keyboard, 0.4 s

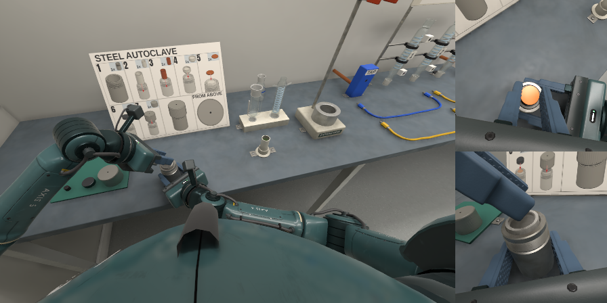R -175 461 312, -66 30 69, 73 0 69, 49. L -175 391 312, 38 81 45, 76 0 -65, 24. Base. Head -7 49. Camera 492, 0 76 65, 100 0 0

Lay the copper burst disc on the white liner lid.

R> x10 L> a1 f3 s1 x6
